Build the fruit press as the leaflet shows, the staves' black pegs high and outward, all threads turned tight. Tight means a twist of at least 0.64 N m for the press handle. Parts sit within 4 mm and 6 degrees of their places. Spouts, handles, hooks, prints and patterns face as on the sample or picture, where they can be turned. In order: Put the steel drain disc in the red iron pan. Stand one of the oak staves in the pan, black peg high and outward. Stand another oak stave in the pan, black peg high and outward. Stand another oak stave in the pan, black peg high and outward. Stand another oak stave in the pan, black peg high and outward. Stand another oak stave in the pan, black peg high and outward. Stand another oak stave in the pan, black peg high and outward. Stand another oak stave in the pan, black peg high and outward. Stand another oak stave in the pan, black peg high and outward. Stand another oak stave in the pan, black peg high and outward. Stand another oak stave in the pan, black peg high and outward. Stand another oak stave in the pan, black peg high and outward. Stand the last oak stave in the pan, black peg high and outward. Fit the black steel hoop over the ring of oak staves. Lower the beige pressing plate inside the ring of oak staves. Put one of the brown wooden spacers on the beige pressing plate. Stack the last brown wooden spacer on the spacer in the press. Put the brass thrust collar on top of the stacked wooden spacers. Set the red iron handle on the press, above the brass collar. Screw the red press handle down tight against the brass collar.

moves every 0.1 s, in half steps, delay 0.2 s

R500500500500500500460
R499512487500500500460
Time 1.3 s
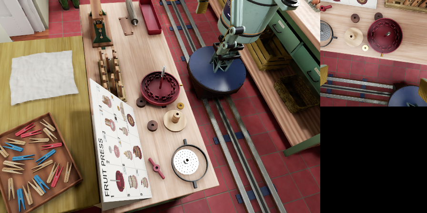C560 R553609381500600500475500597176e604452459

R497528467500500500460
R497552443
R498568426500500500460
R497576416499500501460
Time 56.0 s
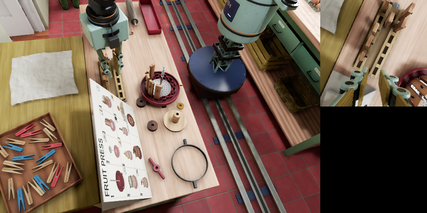C560 R469660377502600500587498549025e543509440

R487520501498524504500
R497514500498514504500
R500508500500506503500
hold
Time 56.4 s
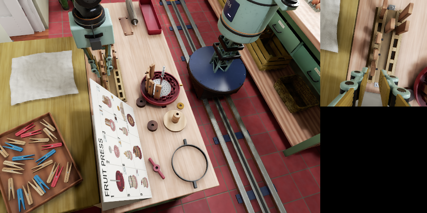C560 R461664379501600500596499527025e537515440

hold
hold
R500516500
R500532500
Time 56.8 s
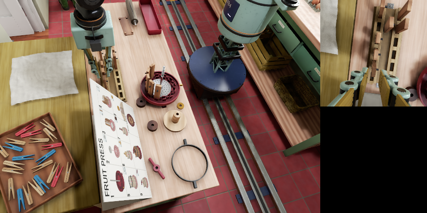C560 R461665379500600500597500524025e537515440

R500542500
R500538500
R500526500
R500518500500502500476
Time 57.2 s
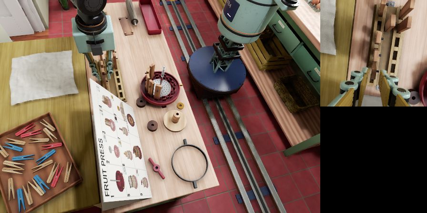C560 R461670379500600500597500524025e536519439

R500510500
R500506500
hold
hold
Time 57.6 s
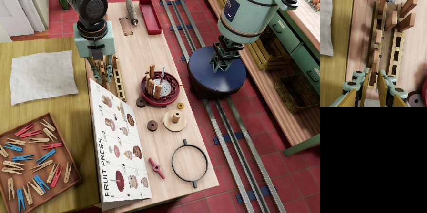C560 R461675379500600500597500523012e535521438

hold
hold
hold
R500474500500498500500
R503446503500496500500
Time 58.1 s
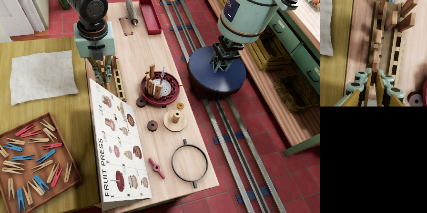C560 R461675379500600500597500523009e535521438

R519420518500480500500
R539420535500464500500
R560426551501456499500
R571434557501456499500
